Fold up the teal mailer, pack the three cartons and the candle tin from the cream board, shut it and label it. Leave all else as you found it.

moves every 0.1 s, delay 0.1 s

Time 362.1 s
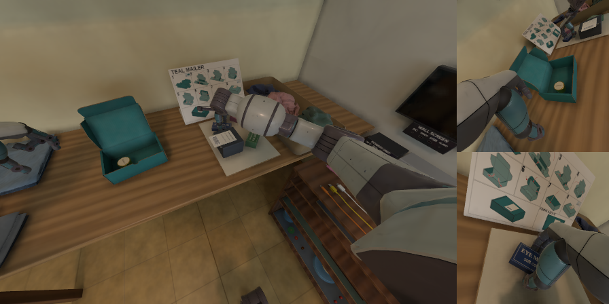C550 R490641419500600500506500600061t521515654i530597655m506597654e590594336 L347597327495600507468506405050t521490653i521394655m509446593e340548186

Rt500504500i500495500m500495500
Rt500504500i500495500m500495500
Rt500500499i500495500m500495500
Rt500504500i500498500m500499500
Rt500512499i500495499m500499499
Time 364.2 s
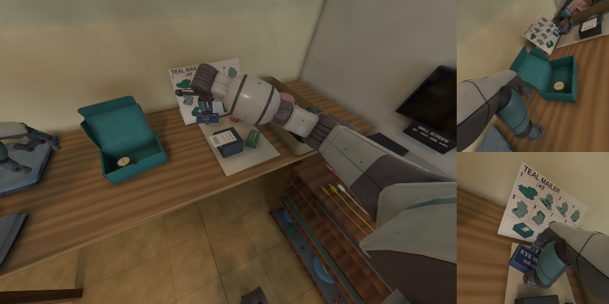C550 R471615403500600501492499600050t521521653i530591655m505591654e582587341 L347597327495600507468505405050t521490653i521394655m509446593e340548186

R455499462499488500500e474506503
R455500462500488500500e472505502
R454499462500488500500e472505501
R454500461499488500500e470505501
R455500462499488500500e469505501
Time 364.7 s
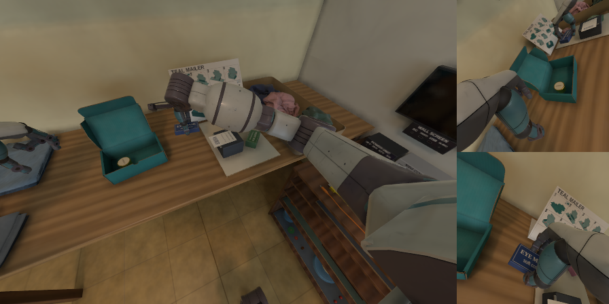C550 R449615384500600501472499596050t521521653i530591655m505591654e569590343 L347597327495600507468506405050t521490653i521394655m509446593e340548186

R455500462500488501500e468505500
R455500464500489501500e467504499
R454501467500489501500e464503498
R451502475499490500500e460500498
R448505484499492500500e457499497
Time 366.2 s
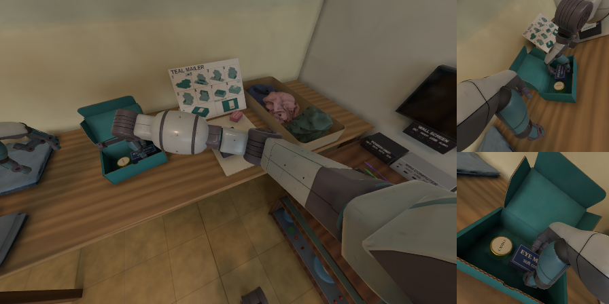C550 R400637365500600500445500583050t521521653i530591655m505591654e529597336 L347597327495600507468505405050t521490653i521394655m509446593e340548186

R498515498
R497512498
R498507499
hold
hold
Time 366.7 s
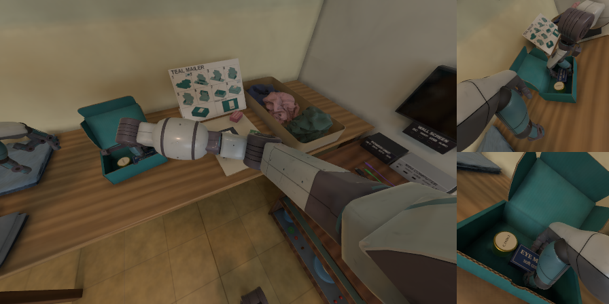C550 R399643364500600500445500584050t521520653i530590655m505591654e529600334 L347597327495600507468506405050t521490653i521394655m509446593e340548186

Rt502514498i499491498m501495499
Rt501505500i500497500m500498500
Rt500499500i500501500m500501500
hold
Ri500501500m500501500
Rt500499500i500501500m500501500
Rt500498500i500503500m500503500
Rt500494500i500510500m500509500
Ri500511500m500508500
Rt500498500i500511500m500505500
Rt500501500i500507500
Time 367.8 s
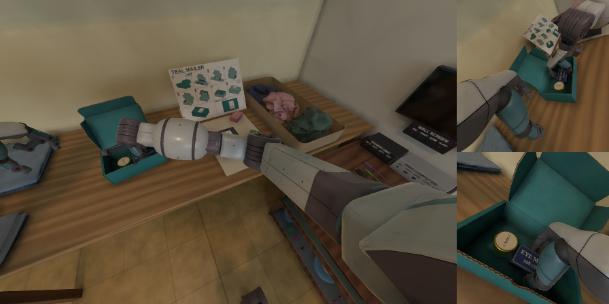C550 R399643364500600500445500583067t521513653i530600655m505600655e529601334 L347597327495600507468506405050t521490653i521394655m509446593e340548186

Rt500502500
hold
Ri500500499
hold
R500500500t501504500i500499500m500499500
Rt501509500i500495501m500497500
Rt501512499i500492500m500496499
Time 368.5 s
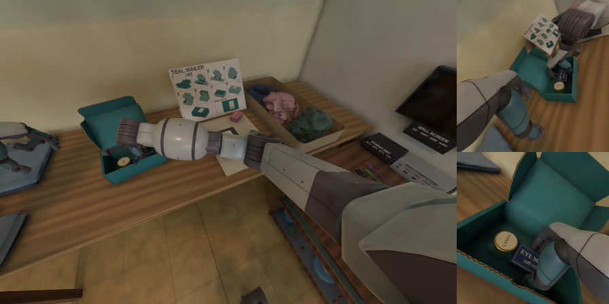C550 R399643364500600500445500583066t521516653i530604654m506600654e529601334 L347597327495600507468506405050t521490653i521394655m509446593e340548186

R500496500t500497500i500497500m500501500
R500480500
R499462501t499491500e497483509
R499451501t500497500e496478512
R502451500e498478511
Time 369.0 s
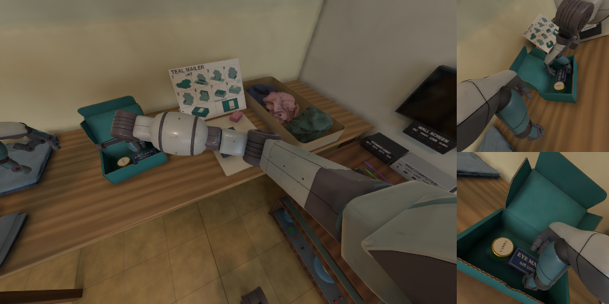C550 R399633364500600500445499584065t521515653i530600654m506601654e528598336 L347597327495600507468506405050t521490653i521394655m509446593e340548186

R516460498500499500500e511486511
R531469497500497500500e528491511
R547480498499496499500e544497510
R553484500499495500500t500499500i500502500m500501500e552497509
R556490507499494499500t500495500i500505500m500505500
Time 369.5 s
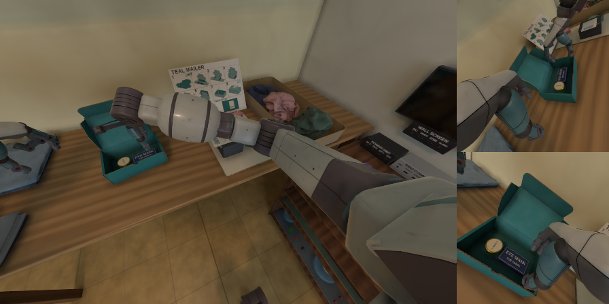C550 R412617363500600501442499581065t521515653i530600654m506601654e538591341 L347597327496600508468506405050t521490653i521394655m509446593e340548186

R553493516499494499500t500494500i500507500m500506500
R550496527499494499500i500505500m500505500
R548499534499495500500e550492501
R547500539499495500500e548489501
R546499541499495500500t500499500
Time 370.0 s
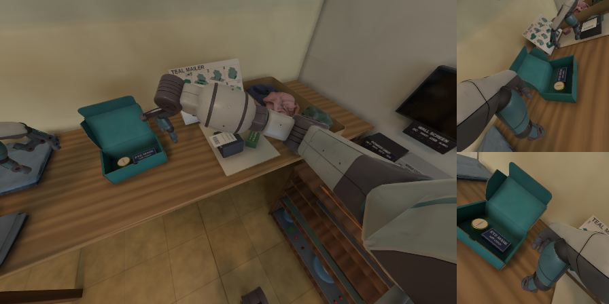C550 R437614374500600501434499575077t521509653i530607654m506607654e564589343 L347597327496600507468506405050t521490653i521394655m509446593e340548186

R546500541499495500500
R545500541500495500500
R545500541500495500500e537488496
R545500541500495500500
R546499541500495500500
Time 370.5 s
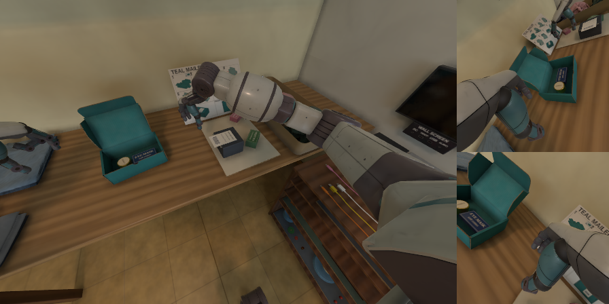C550 R460614395500600500427500568078t521509653i530607654m506607654e584584342 L347597327495600507468506405050t521490653i521394655m509446593e340548186

R545500540500494501500
R545500540500495501500
R545500540500495500500e521489496
R545500540500495500500e518489497
R546499541500495500500e514490498
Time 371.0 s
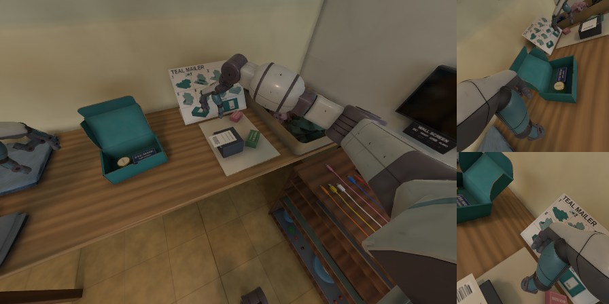C550 R482614415500600500421500561078t521509653i530607654m506607654e597579340 L347597327495600507468506405050t521490653i521394655m509446593e340548186

R546500540500495500500e510492499
R545499540500495500500e507491500
R544500540500495500500
R542503538501495500500
R533514529501496500500
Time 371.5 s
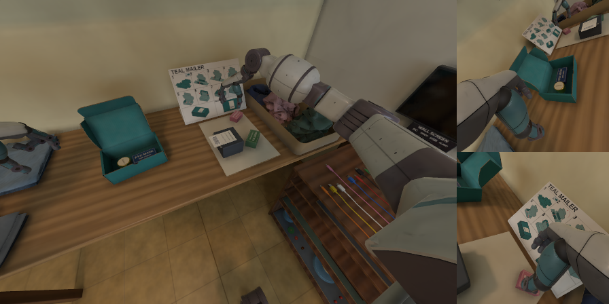C550 R505613435500600500415500553078t521509653i530607654m506607654e602575340 L347597327495600507468506405050t521490653i521394655m509446593e340548186

R521524518
R509520508
R502509503
hold
hold
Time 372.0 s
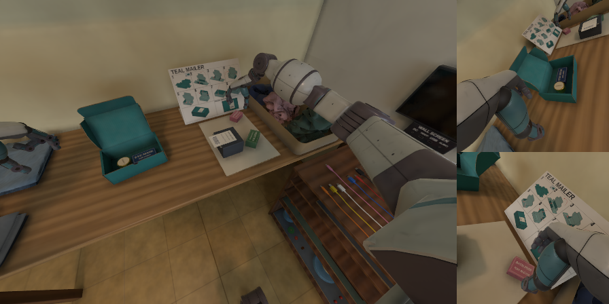C550 R512620442499600500414500551078t521509653i530607654m506607654e601577339 L347597327495600507468506405050t521490653i521394655m509446593e340548186

hold
R502516500
R503532501
R502544501
R501542501e495513497
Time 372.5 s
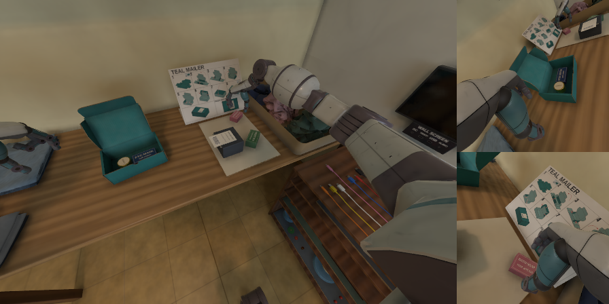C550 R513630442500600500414500551078t521509653i530607654m506607654e600581338 L347597327495600507468506405050t521490653i521394655m509446593e340548186

R501534500
R500523499
R499511499
hold
hold
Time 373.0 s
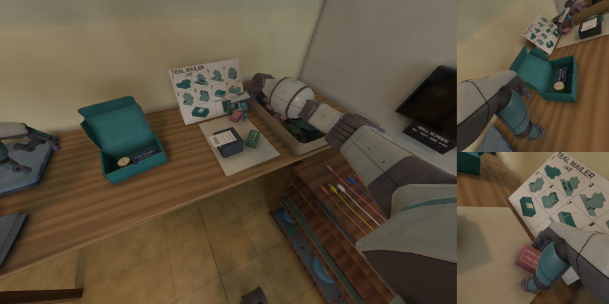C550 R513641442500600500414500551078t521509653i530607654m506607654e598584337 L347598327495600507468506405050t521490653i521394655m509446593e340548186

Rt500502500i500498500m500498500
Rt500505500i500494500m500495500
hold
Rt500505500i500494500m500495500
Rt500504500i500495500m500495500
Rt500504500i500495500m500495500
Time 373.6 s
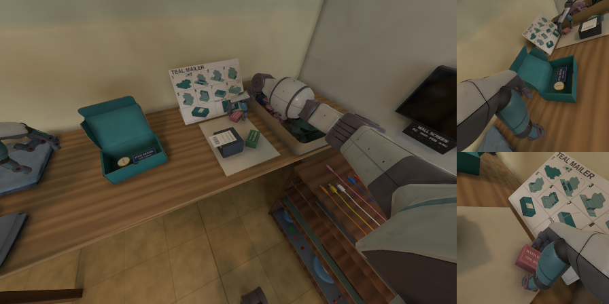C550 R513641442500600500414500551066t521514653i530600654m506601654e599584337 L347598327495600507468506405050t521490653i521394655m509446593e340548186

Rt500504500i500495500m500495500
Rt500504500i500501500m500495500
Rt500504500m500495500
Rt500504500m500499500
Rt500504500m500501500
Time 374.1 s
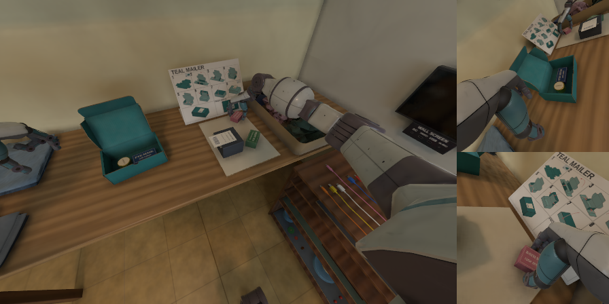C550 R513641442500600500414500551056t522520653i530598654m506594655e599584337 L347598327495600507468506405050t521490653i521394655m509446593e340548186

Rt500504500
Rt500504500
Rt500504500
Rt500501500i500498500m500499500
Rt500506499i500495500m500497500
Rt501513498i500490499m500495499
Rt501516497i500490499m500494499
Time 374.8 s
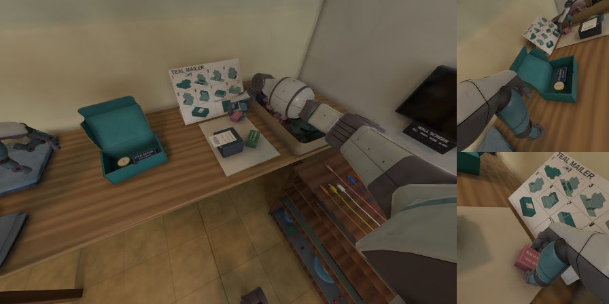C550 R513641442500600500414500551051t522525653i530597654m506595655e599584337 L347598327495600507468506405050t521490653i521394655m509446593e340548186

Rm500494498
Rt500516497i499490499m500491498
hold
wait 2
R497477498
R494455495
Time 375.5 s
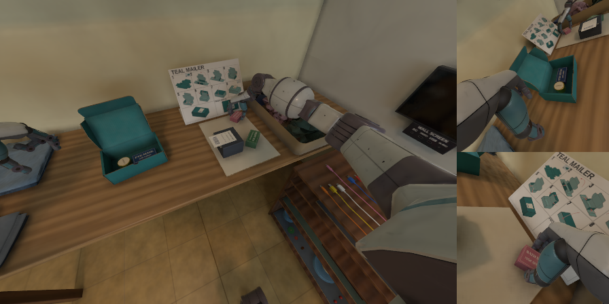C550 R513641442500600500414500551047t522527653i529594654m505594654e599584337 L347598327495600507468506405050t521490653i521394655m509446593e340548186

R491439493
R489445489e506479506
R482458483499501500500
R473473476499503500500
R463488468499504500500
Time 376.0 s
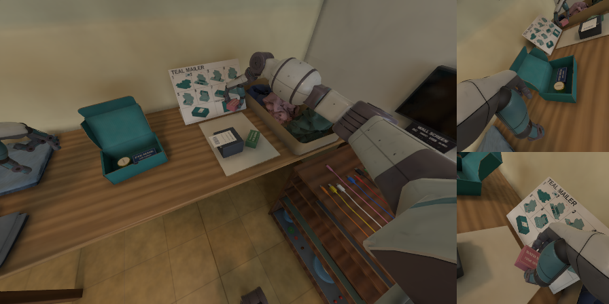C550 R506617436500600500415500552047t522527653i529594654m505593654e602576339 L347597327495600507468506405050t521490653i521394655m509446593e340548186

R458495464500505500500
R455500460500505500500
R455500460500506500500e492505502
R456500460499505500500
R456500461499505500500
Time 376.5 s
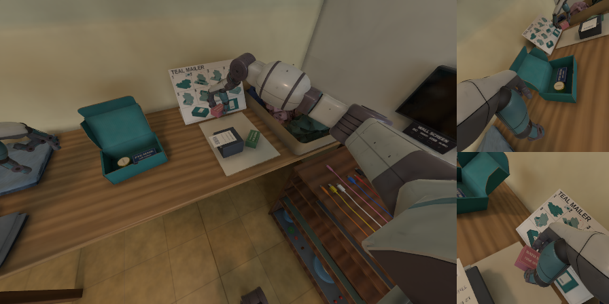C550 R483614416500600500420500561047t522527653i529594655m505593654e599578340 L347597327495600507468505405050t521490653i521394655m509446593e340548186

R456499461499505500500
R455500460500506500500
R456500461500506500500e476508505
R455500460500505500500e472508506
R456498461500505500500e469508506
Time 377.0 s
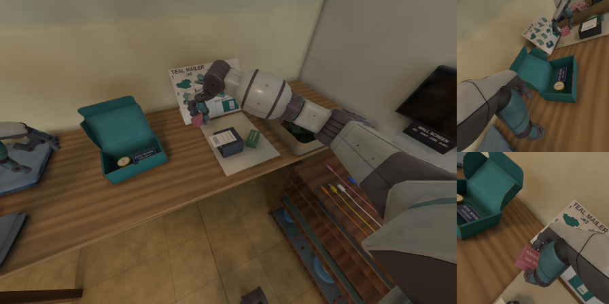C550 R461614396500600500427500568047t522527653i529594655m505593654e587583342 L347597327495600507468505405050t521490653i521394655m509446593e340548186

R456500460500505500500e465510505
R456499461500505500500e463509504
R455500460500505500500e459509503
R455499461500506500500e457509502
R455500461500506500500e455508501
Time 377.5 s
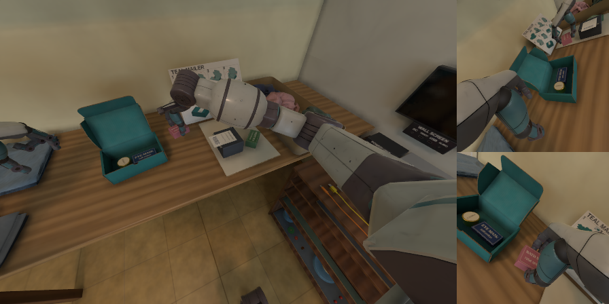C550 R439614376500600500434500575047t522527653i529594655m505593654e568588344 L347597327495600507468505405050t521490653i521394655m509446593e340548186

R454501464500505499500e452507500
R453501467500504499500e449506499
R450502472500504500500e447504497
R448503477500504500500e446502495
R445503482501503500500e444500492
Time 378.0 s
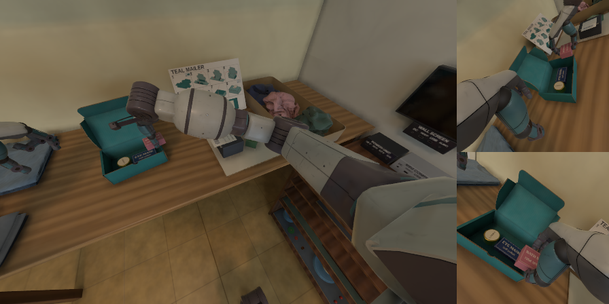C550 R418615361500600499440500580047t522527653i529594655m505593654e549591343 L347597327495600507468505405050t521490653i521394655m509446593e340548186

R444505485501502500500e444499490
R443505486501502500500e444497488
R444506487500502500500t499517496i501490498e446496486
R449508489501502501500e452497485
R458513492501502501500e462499485
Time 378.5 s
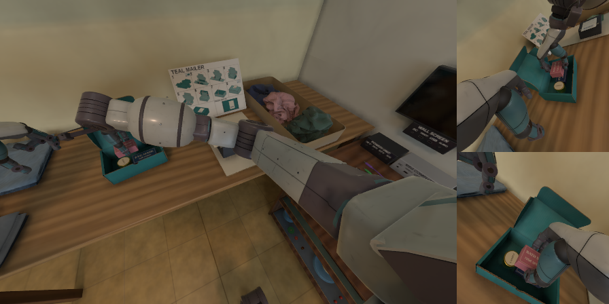C550 R390617354501600499443501582047t521527653i530594654m505594654e520589338 L347597327495600507468505405050t521490653i521394655m509446593e340548186

R476523495e480506488
R491529498e495512492
R501530501e504514495
R501523501e504511496
R501517501e503508497
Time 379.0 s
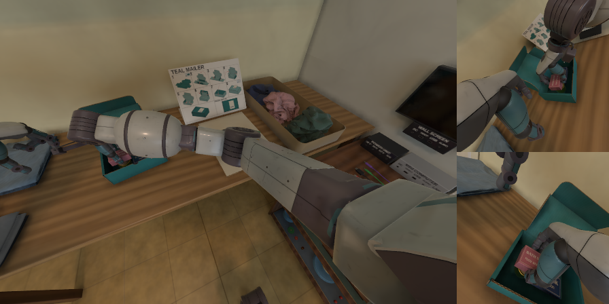C550 R381629352501600500445500583047t520526653i530593654m505594654e510592332 L347597327495600507468505405050t521490653i521394655m509446593e340548186

R500513500e502506498
R500507500t502517497i499492499
R501503500
hold
hold
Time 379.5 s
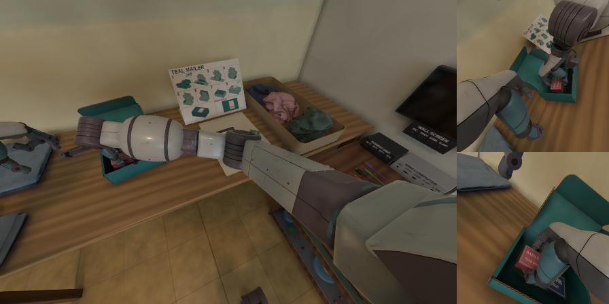C550 R381633352500600500444500583047t521526653i530593654m505593654e511595331 L347597327495600507468506405050t521490653i521394655m509446593e340548186

hold
Rt501509499i500496500m500496500
Rt501500500i500499500m500499500
Rt500499500i500501500m500501500
R500503500
Rt500499500i500501500m500501500
R500501500500501500500i500501500m500501500
Rt500495500i500505500m500505500
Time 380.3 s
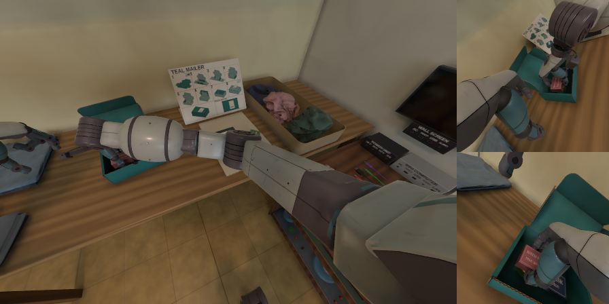C550 R381633352500600500445500583051t521524653i530595654m505595654e511595331 L347597327495600507468506405050t521490653i521394655m509446593e340548186

Rt500492500i500505500m500505500
Rt501494500m501504500
Ri500501500m501500500
Ri500499500
R500499500
hold
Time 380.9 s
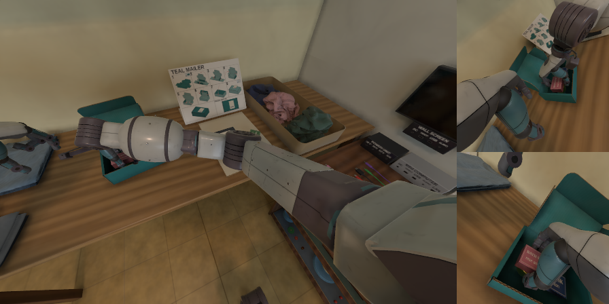C550 R381634352500600500445500584062t521517653i530599654m506599655e511595331 L347597327495600507468506405050t521490653i521394655m509446593e340548186

R500499500
R500489500
R500471500
R508460502500499500500
R522465505500497500500e519486515
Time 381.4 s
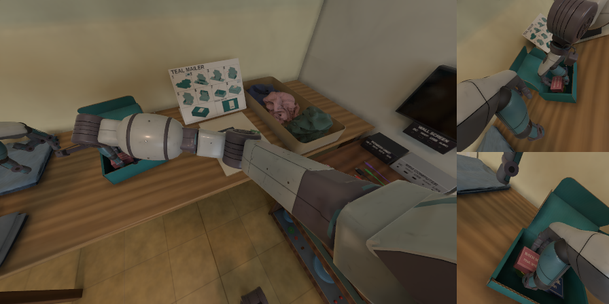C550 R381626352499600500445499584062t522517653i530599654m506599655e511592333 L347597327495600507468506405050t521490653i521394655m509446593e340548186

R538478509500495500500e537493518
R551486512499494500500e550499518
R558491513499494499500e557502516
R560492513499493499500e560501514
R559493513499493499500e561500511
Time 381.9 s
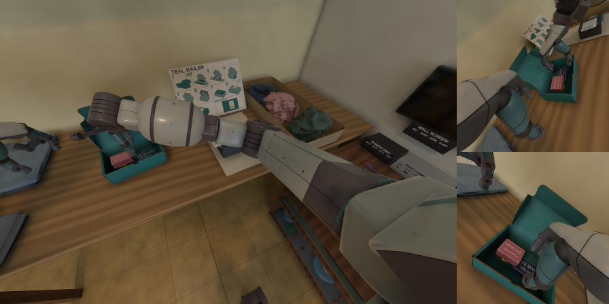C550 R403617357500600501438499578062t522517653i530599654m506599655e535590341 L347597327495600507468506405050t521490653i521394655m509446593e340548186

R559494514499493500500e561499508
R559495514499493500500t500497500i500504500m500504500e562497505
R559497515499493500500t500493500i500507500m500507500e562495502
R559499516499493499500t500491500i500509500m500509500e562494499
R559500516499493499500e561493496
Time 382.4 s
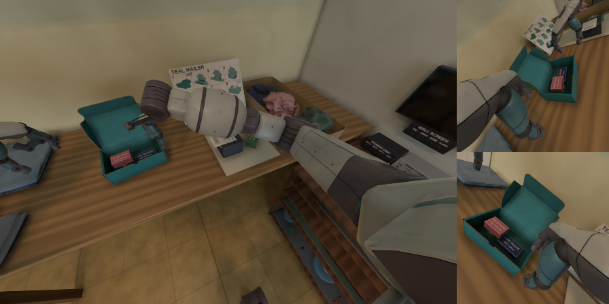C550 R432614364499600501429499570071t521513653i530604654m506604655e566589343 L347597327495600507468506405050t521490653i521394655m509446593e340548186

R559500516499493500500e561493493
R559500516499494500500e561490491
R560500517499494500500e560487489
R559499517499493500500
R559500516499493500500
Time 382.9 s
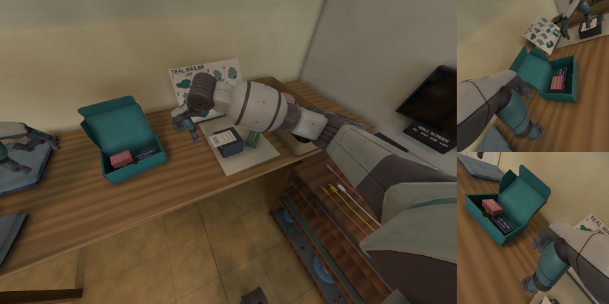C550 R458613371500600501422499562080t521508653i530608654m506608655e591585340 L347597327496600507468506405050t521490653i521394655m509446593e340548186

R559500516499493500500
R559500517499493500500
R559500516499493500500e549478479
R559500516500494500500e546476478
R559500516500494500500
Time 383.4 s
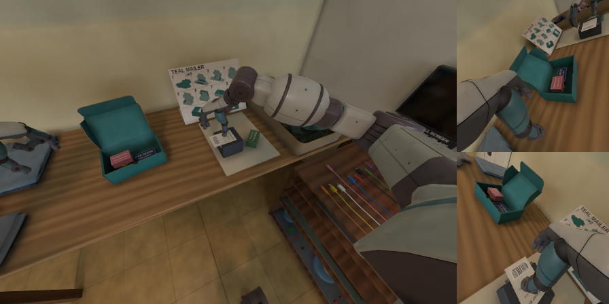C550 R488613379500600500414499552080t521508653i530608654m506608655e618577330 L347597327495600507468506405050t521490653i521394655m509446593e340548186

R559500516499494500500
R559499517499493500500
R558501517499493500500
R557500516500493500500
R549508513500495499500
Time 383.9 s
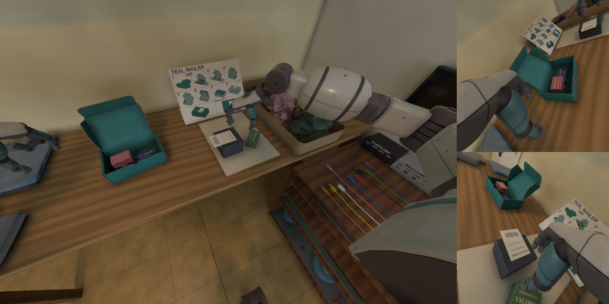C550 R517613387499600500409499541080t521508653i530608654m506608655e638566318 L347597327495600507468506405050t521490653i521394655m509446593e340548186

R535520510500497499500e514490488
R519524505499498499500
R507514503
R501504501500500500500
hold
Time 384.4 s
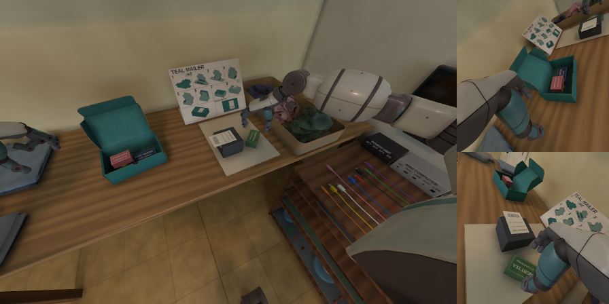C550 R533620391500600500407500536080t521508653i530608654m506608655e644562312 L347597327495600507468506405050t521490653i521394655m509446593e340548186

hold
hold
hold
R502513500
R504527499
